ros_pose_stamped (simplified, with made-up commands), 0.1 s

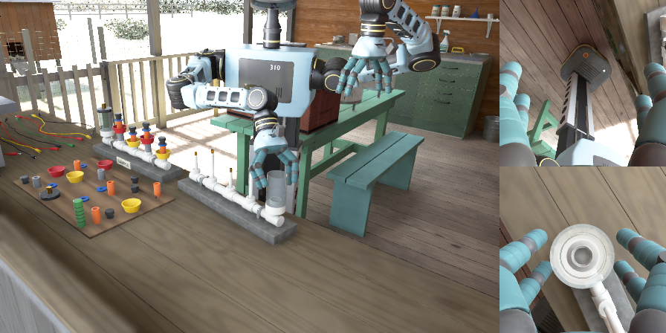R 543 161 1036, 45 34 -83, 61 -79 1, 64, tips 19 -41 130, 19 40 131, -19 41 131, -19 -41 131. L 349 341 1254, 0 0 -100, 64 -77 0, 112, tips 19 66 131, 19 -66 131, -19 -66 131, -19 66 131. Base. Camera 1413 355 1465, -88 -27 -40, -31 95 3
right_pose: {position: {x: 0.5427, y: 0.1606, z: 1.0362}, orientation: {x: -0.904, y: -0.308, z: -0.281, w: 0.092}}
right_gripper: {position: 0.0644}
right_thumb: {thumb_x: 0.0189, thumb_y: -0.0410, thumb_z: 0.1303}
right_index: {index_x: 0.0186, index_y: 0.0396, index_z: 0.1307}
right_middle: {middle_x: -0.0186, middle_y: 0.0415, middle_z: 0.1309}
right_ring: {ring_x: -0.0186, ring_y: -0.0409, ring_z: 0.1307}
left_pose: {position: {x: 0.3490, y: 0.3405, z: 1.2541}, orientation: {x: 0.940, y: 0.341, z: 0.000, w: 0.001}}
left_gripper: {position: 0.1117}
left_thumb: {thumb_x: 0.0186, thumb_y: 0.0661, thumb_z: 0.1310}
left_index: {index_x: 0.0186, index_y: -0.0661, index_z: 0.1311}
left_middle: {middle_x: -0.0186, middle_y: -0.0661, middle_z: 0.1311}
left_ring: {ring_x: -0.0186, ring_y: 0.0661, ring_z: 0.1310}
base: {forward: 0.0000, left: 0.0000, turn_left: 0.000}

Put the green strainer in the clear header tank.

right_pose: {position: {x: 0.5423, y: 0.1604, z: 1.0377}, orientation: {x: -0.904, y: -0.309, z: -0.281, w: 0.092}}
right_gripper: {position: 0.0676}
right_thumb: {thumb_x: 0.0184, thumb_y: -0.0422, thumb_z: 0.1309}
right_index: {index_x: 0.0186, index_y: 0.0420, index_z: 0.1305}
right_middle: {middle_x: -0.0186, middle_y: 0.0431, middle_z: 0.1308}
right_ring: {ring_x: -0.0186, ring_y: -0.0423, ring_z: 0.1306}
left_pose: {position: {x: 0.3492, y: 0.3406, z: 1.2538}, orientation: {x: 0.940, y: 0.341, z: 0.000, w: 0.000}}
base: {forward: -0.0001, left: 0.0000, turn_left: 0.000}
